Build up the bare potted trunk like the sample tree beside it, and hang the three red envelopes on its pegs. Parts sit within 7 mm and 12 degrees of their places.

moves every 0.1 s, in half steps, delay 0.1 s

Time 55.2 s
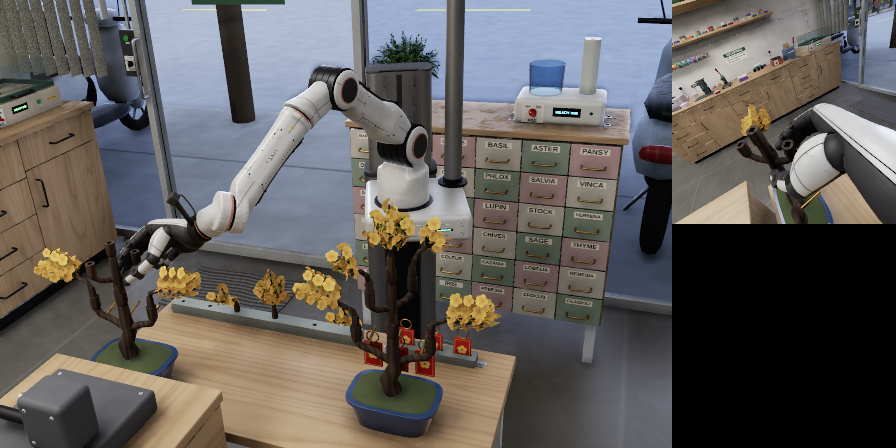C526 R370691596429560463455502589036t521538676i534595678m509595678r486558589l469557582e494609659

R545492533500492500500r500500503l500499501
R538510538501486502500l500499501
R532524546499480503500
R530530552498478501500
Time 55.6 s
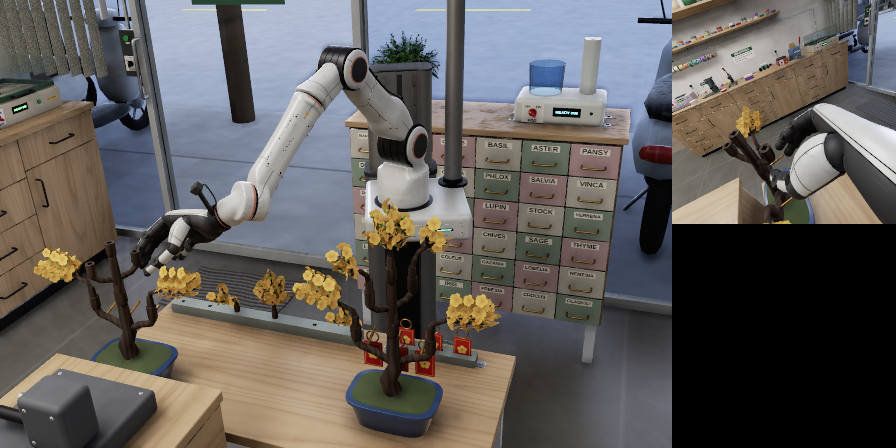C526 R380690603432559457447501585036t521538676i534595678m509596678r486557593l469555584e501599666

R529530553500476500500
R526530552500476500500
R523530552499476498500
R521526548501478497500
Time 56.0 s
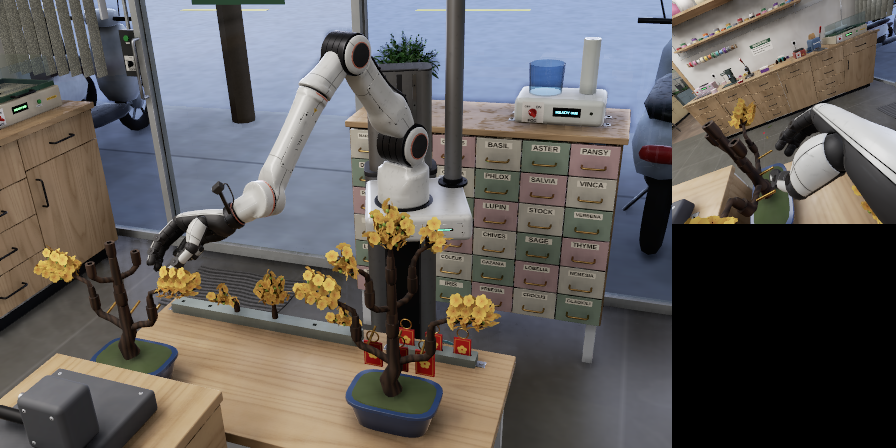C526 R387697613441559445433501574036t521538676i534595678m509596678r486557593l469555585e503592675

R520524547501480497500
R522524545501480497500
R522522545501480497500
R523522547503480498500
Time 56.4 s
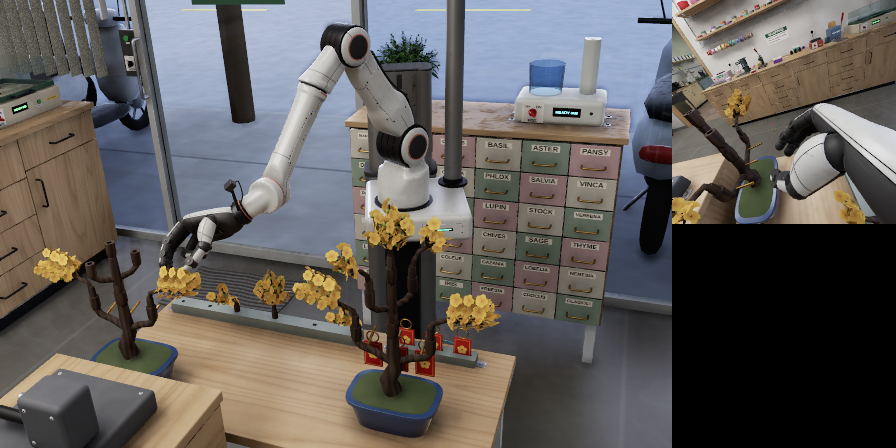C526 R391703623451560437422502562036t521538676i534595678m509596678r486557593l469555585e503589683

R525524548503482498500
R528526551504482495500
R531530556504482495500
R537532562504482495500
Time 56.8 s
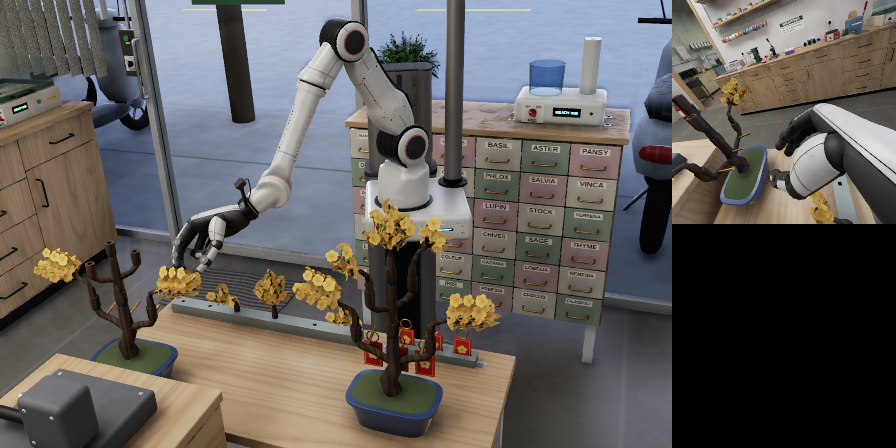C526 R398709633462563432414503551036t521538676i534595678m509596678r486557593l469555585e502587689

R543538565504482495500
R545544571504480495500
R548552572505480492500
R545552568505478492500
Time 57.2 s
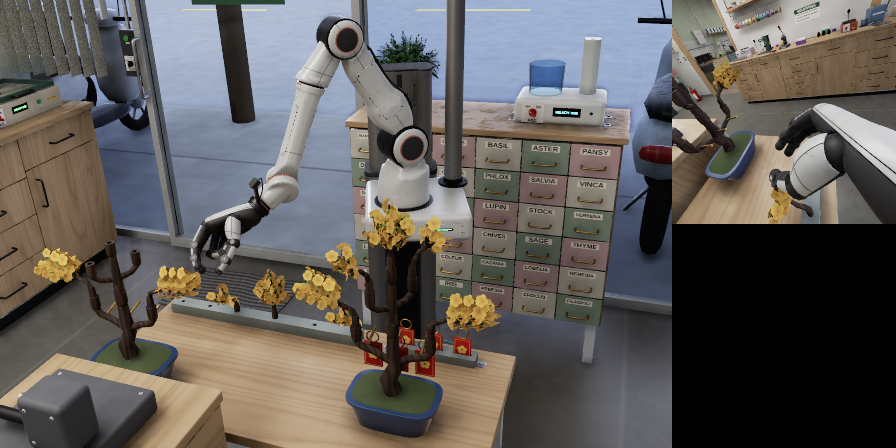C526 R408719648475566430408505538036t521538676i534595678m509596678r486557593l469555585e500586697

R539548558501476494500
R535552544500474493500
R526560512500476496500
R518562487501480497500
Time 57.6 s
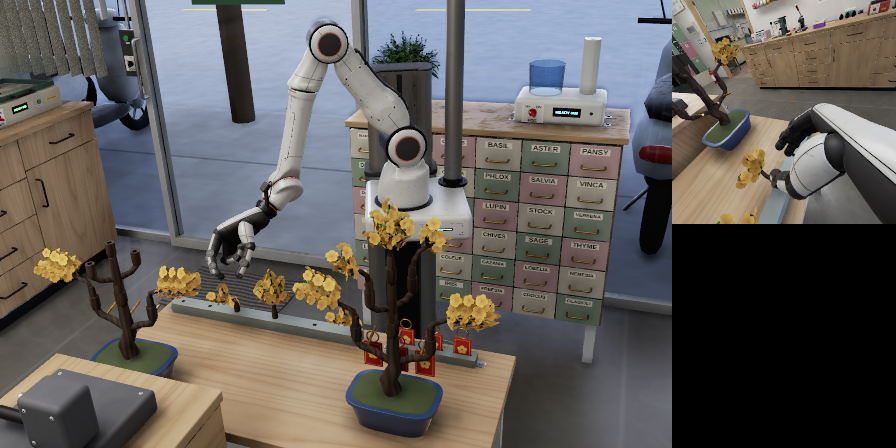C526 R417731659491568427403510521036t521538676i534595678m509595678r486557593l469555585e491590705

R509550473
R502530473
R501512483
R501500494500500500500
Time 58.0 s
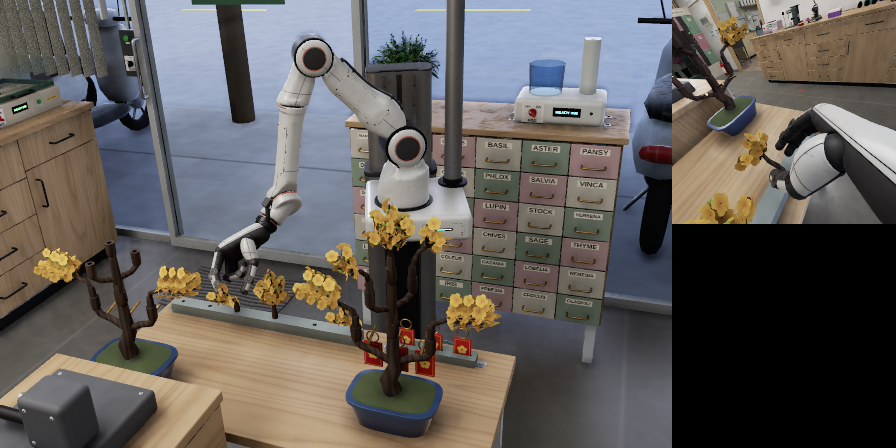C526 R418741654497568427402511514036t521538676i534595678m509595678r486557593l469555585e481598703

hold
R501498502
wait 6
R501500497
hold
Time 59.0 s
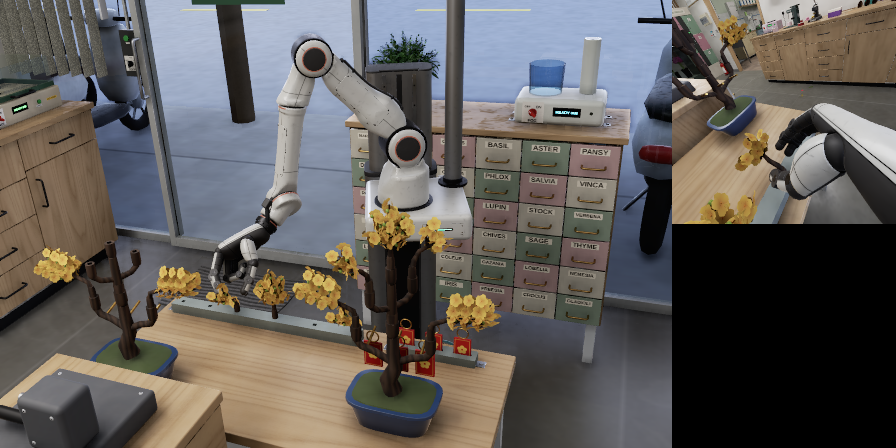C526 R418741654497568427402511514036t521538676i534595678m509595678r486557593l469555585e481598703

hold
hold
R502506492t500503501i500497501m500496500
R502512485m500495500
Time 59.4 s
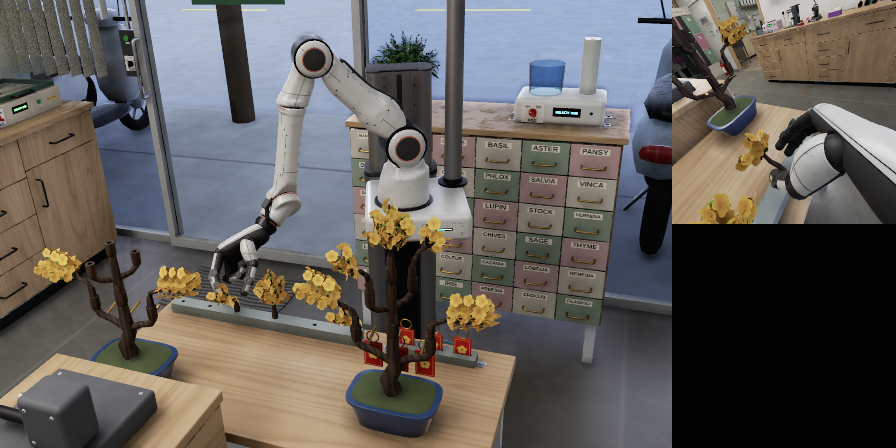C526 R418741653497568427402511514036t521538676i534595678m509595678r486557593l469555585e481598703

R502514480t500504500i500495500m500494500
R502512485500502500500t500506500i500493500m500494500
R502506492i500493500m500495500
Rt500505500i500494500m500494500
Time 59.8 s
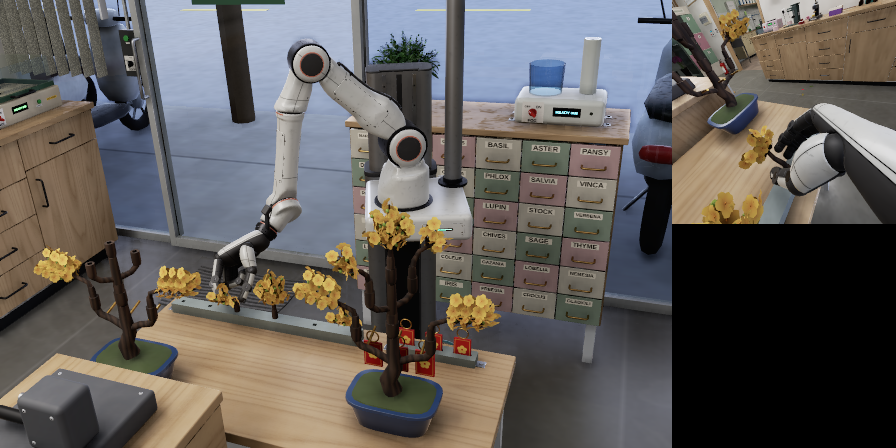C526 R418744650497568427402511515026t522542677i534590678m509589678r486557593l469555585e479601700

Rt500505500i499493500m500494500
Rt500505500i500493500m500494500
Rt500505500i500493500m500494500
Rt499505500i500493500m500494500
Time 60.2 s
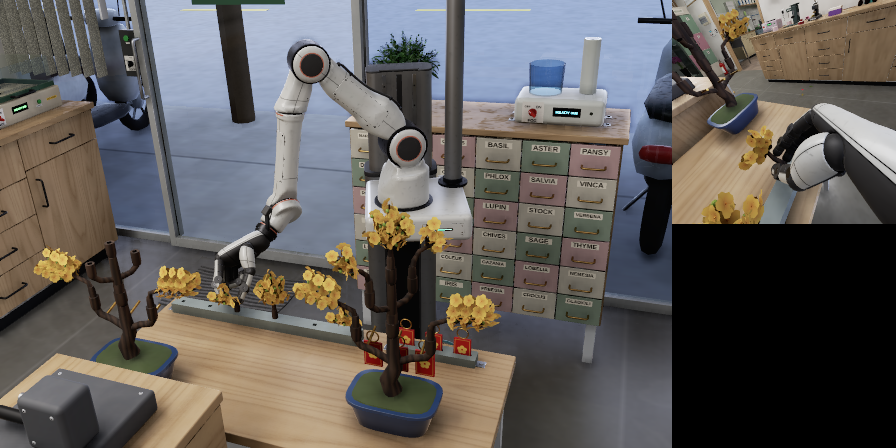C526 R418744650496568427402511515010t522549677i534580679m509581678r486557593l469555585e479601700

Rt500507498i499496498m500496498
Rt502523491i497490495m499490494r500500497l501501497
Rt504537484i496484492m499484490r500500496l501501496
Rt505540482i496481492m499482490r500500496
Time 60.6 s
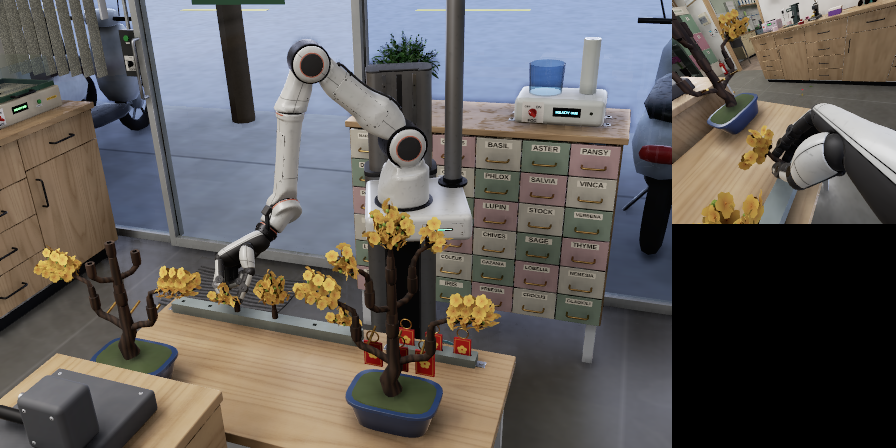C526 R418744650496568427402511515005t522552676i533577678m509579678r486557592l470556583e479601700

Rm498481490r500500496l501501496
R502498499r500500496
R502492499i495481492r500501496l501501497
R502484499r500501496l500501497
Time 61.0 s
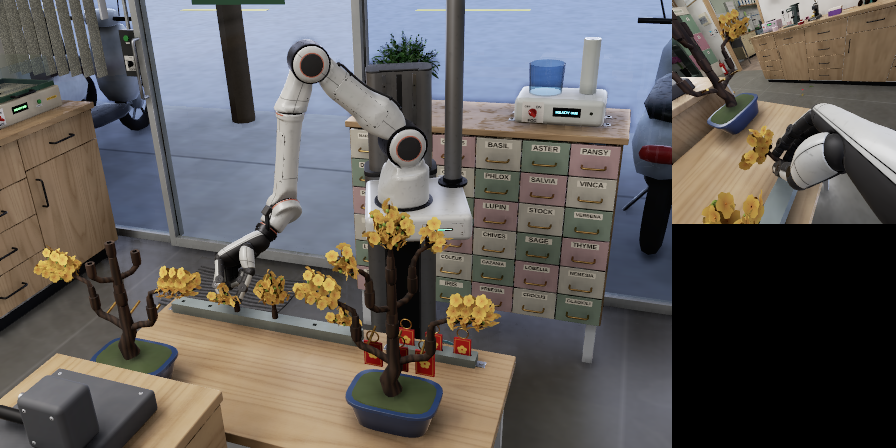C526 R418744650496568427402511515004t521553676i534577678m507579678r486557587l470557579e479601700

R503472501
R503466501r499501496l500501497
R503466501
R502470499t505538483m501481490r499501497l500501497
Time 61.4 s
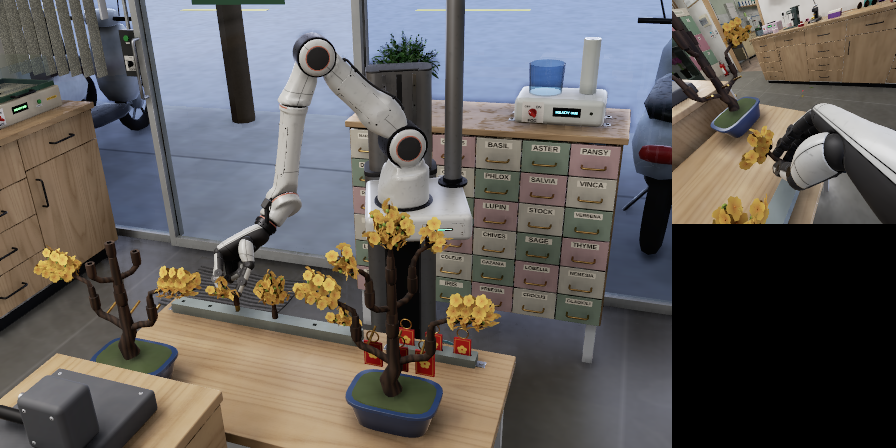C526 R418738650496568427402511515004t521553676i533578678m506579678r486558582l470559575e483597700

R500480500
Ri496480491r500502498
hold
hold
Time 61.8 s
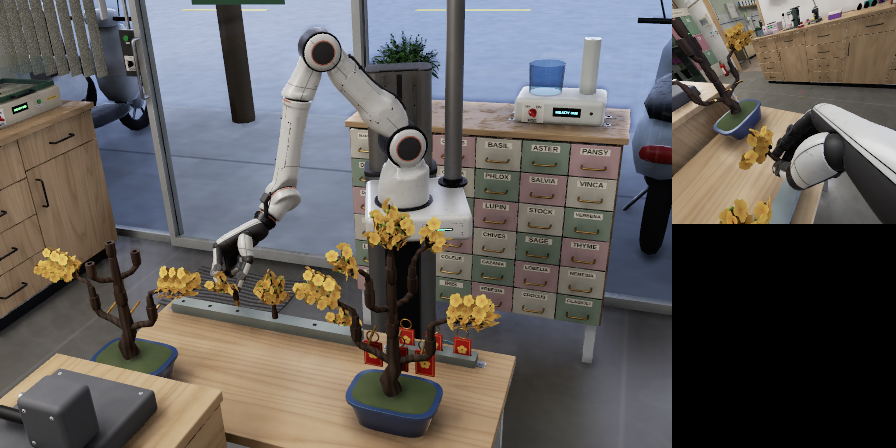C526 R418735650496568427402511515004t521553676i534577678m509579678r486560580l469559573e486594701

R495492492500506500500
R488484484501514502500
R482478478501522502500
R478474476499526503500
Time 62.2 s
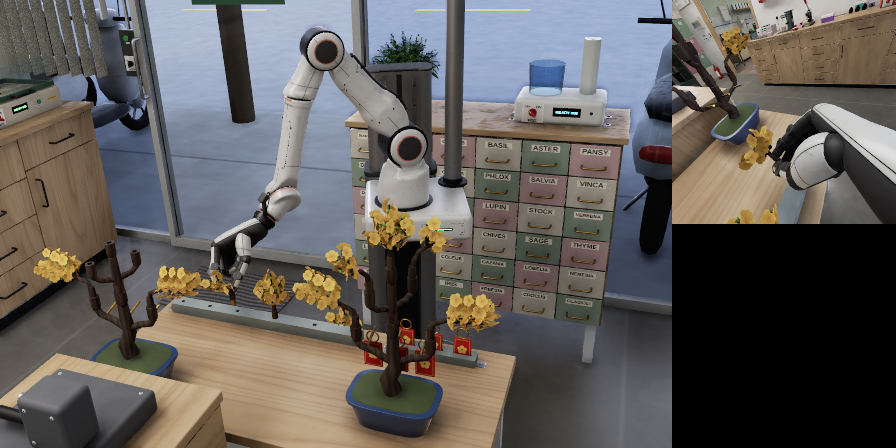C526 R416733648491568427403510522004t521553676i534577678m509579678r486560580l469559572e488593699

R474470474499528503500
R477472474501528502500
R478470476501526502500
R478470476501526502500
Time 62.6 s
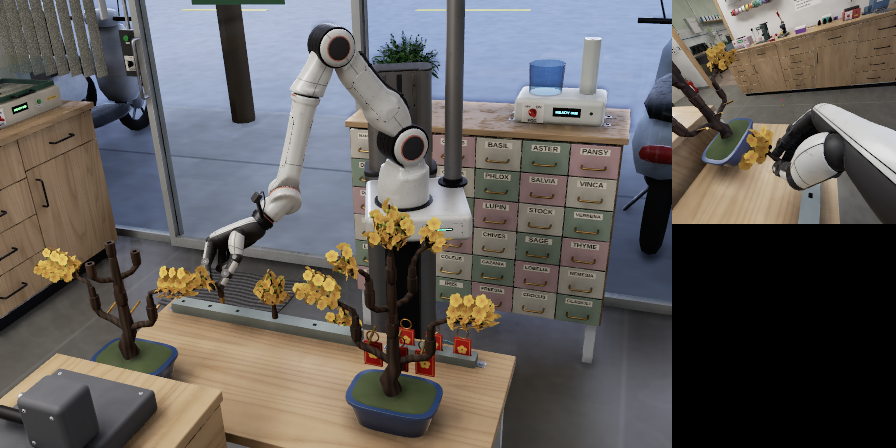C526 R409727642475568431409509541004t521553676i534577678m509579678r486560580l469559572e494591693

R476470477499524503500
R478468476499522503500
R477468479501522502500
R476466480501520502500
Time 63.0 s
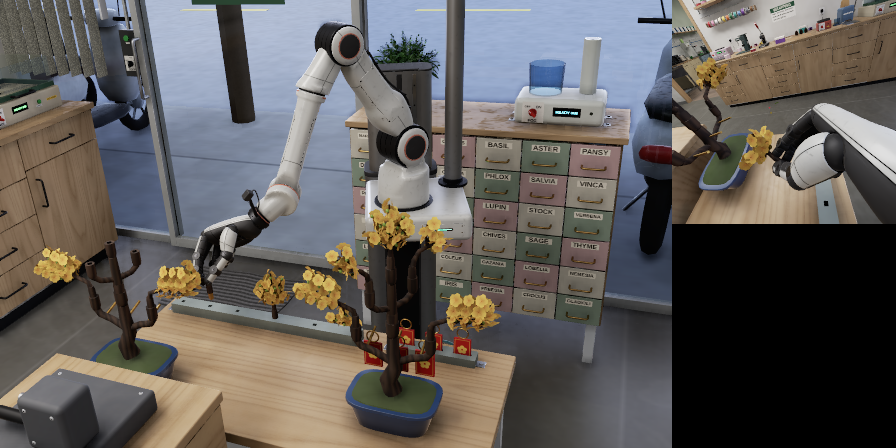C526 R404721638464567435417509555004t521553676i534577678m509579678r486560580l469559572e499589688

R472462478501520502500
R468458475501518502500
R464454473501516502500
R459446472501516502500
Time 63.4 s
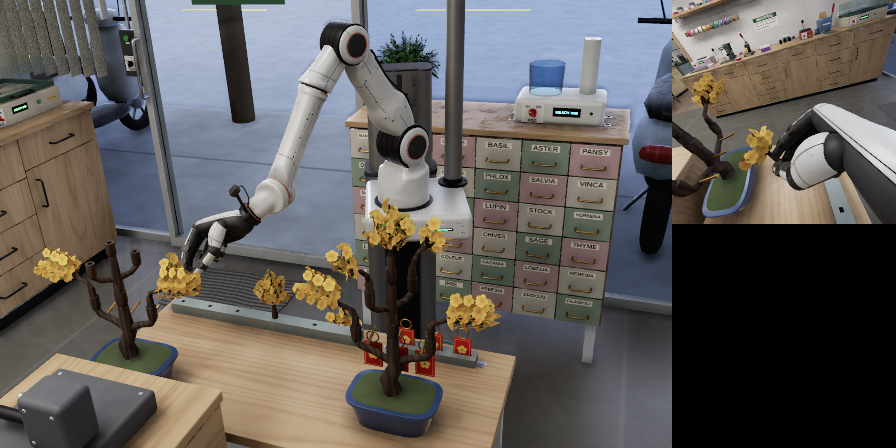C526 R396712633454567443427507568004t521553676i534577678m509579678r486560580l469559572e503588685

R451436467499514503500
R444430464499512503500
R442428464499510503500
R442426464499508506500
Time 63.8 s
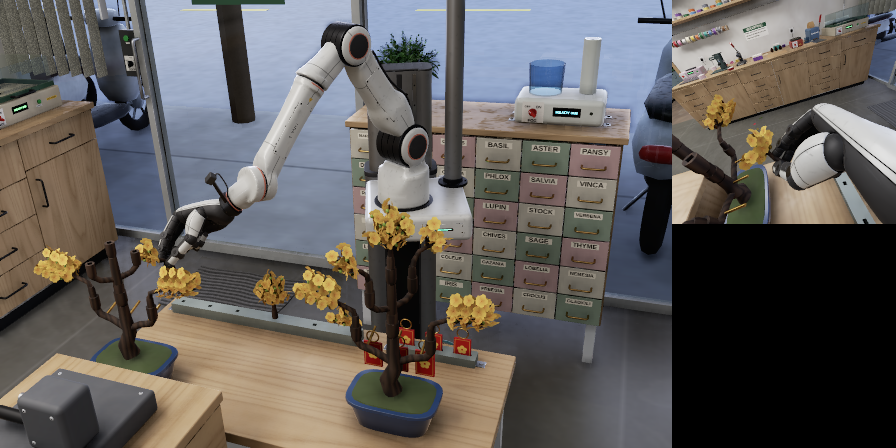C526 R384698626447567448434507575004t521553676i534577678m509579678r486560580l469559572e503588683

R443424465499506506500
R443426465499504503500
R442426464499504503500
R441424459499504503500
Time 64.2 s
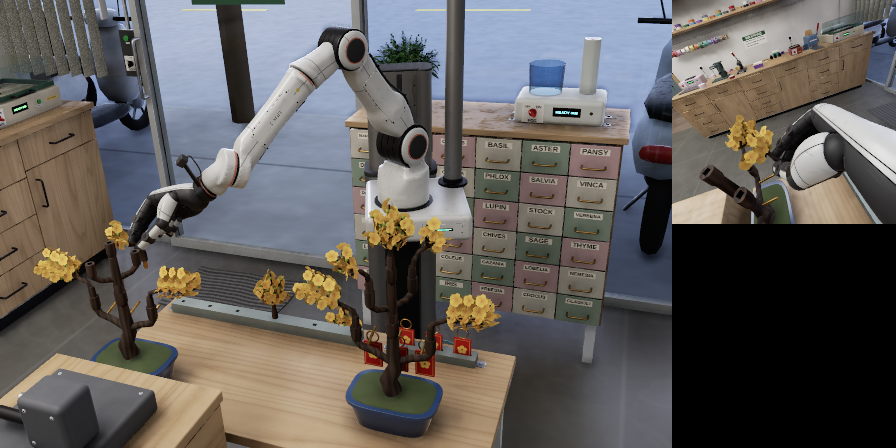C526 R370682618443565450437505578004t521553676i534577678m509579678r486560580l469559572e501590681

R449430449
R454434439
R461440430499498503500
R468446423499494503500
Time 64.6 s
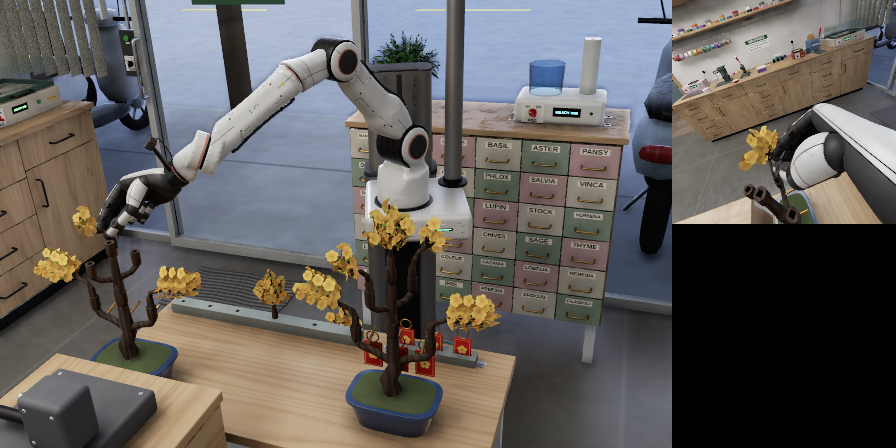C526 R359668606443565451438505579004t521553676i534577678m509579678r486560580l469559572e496596676

R474456422499494503500
R481464429499494503500
R489474445499494503500
R494480464
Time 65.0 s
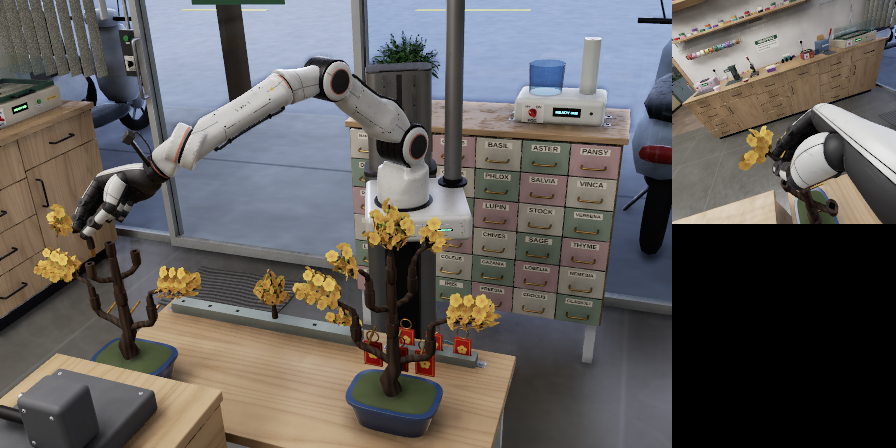C526 R353660591445566449436505576004t521553676i534577678m509579678r486560580l469559572e490605668

R498488485
hold
hold
hold
